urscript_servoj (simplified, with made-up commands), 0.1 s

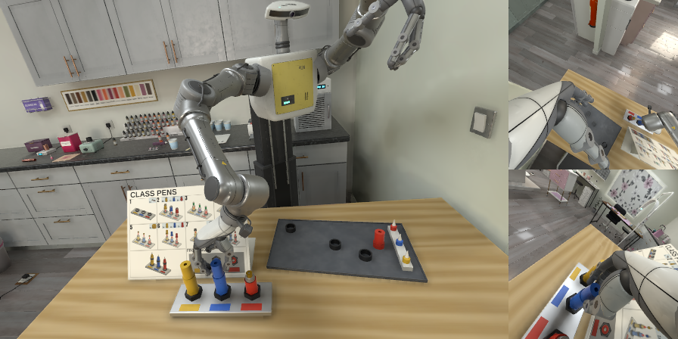R joints 70 65 -101 54 -99 82 -52, 595 -615 113, 0 0 -100, -51 -86 1, 29, tips 15 27 134, 26 72 136, 7 73 136, -11 47 60. L joints 110 2 -30 32 71 -101 81, 694 -205 587, -42 -54 -73, -79 -17 59, 104, tips 9 10 133, 25 -112 135, 6 -113 135, -11 -113 131. Torso joints 894. Base. Camera 1109 -708 593, -83 38 -40, 46 88 -12
right: servoj([1.2276, 1.1407, -1.7595, 0.9403, -1.7323, 1.4268, -0.9078])
right: rq_move(183)
right: set_thumb([0.015, 0.027, 0.134])
right: set_index([0.026, 0.072, 0.136])
right: set_middle([0.007, 0.073, 0.136])
right: set_ring([-0.011, 0.047, 0.060])
left: servoj([1.9285, 0.0340, -0.5311, 0.5653, 1.2309, -1.7614, 1.4102])
left: rq_move(0)
left: set_thumb([0.009, 0.010, 0.133])
left: set_index([0.025, -0.112, 0.135])
left: set_middle([0.006, -0.113, 0.135])
left: set_ring([-0.011, -0.113, 0.131])
set_torso([0.894])
set_base([0.000, 0.000, 0.0000])

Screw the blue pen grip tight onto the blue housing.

right: servoj([1.2564, 1.2552, -1.7995, 1.1889, -1.9150, 1.2108, -1.0953])
right: rq_move(184)
right: set_thumb([0.015, 0.028, 0.134])
right: set_index([0.026, 0.074, 0.135])
right: set_middle([0.007, 0.074, 0.136])
right: set_ring([-0.011, 0.046, 0.066])
left: servoj([1.9286, 0.0328, -0.5318, 0.5605, 1.2312, -1.7591, 1.4082])
set_base([0.000, 0.000, -0.0004])
